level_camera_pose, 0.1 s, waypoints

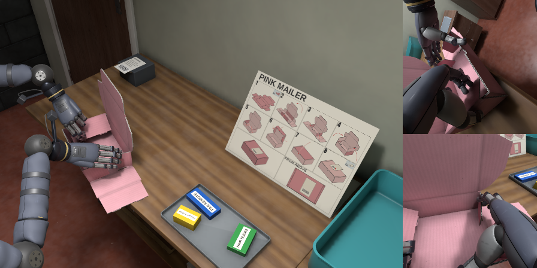R -353 913 905, 1 83 56, 100 -1 -1, 96, tips 15 -36 107, 23 130 106, 5 131 108, -13 131 105, -31 125 83. L -436 911 1028, 28 93 25, -46 -10 88, 45, tips 17 -17 125, 22 -82 125, 6 -71 122, -10 -41 64, -21 -39 58. Base. Camera 1750, 0 67 74, 100 0 0
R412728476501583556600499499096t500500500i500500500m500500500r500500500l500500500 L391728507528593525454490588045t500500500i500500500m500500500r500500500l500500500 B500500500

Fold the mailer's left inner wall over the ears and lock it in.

R412729478503583556600499496096t499500500i499499501m498500500 L389734512532594513459501591028t498491499i502509500m501501503 B500500501
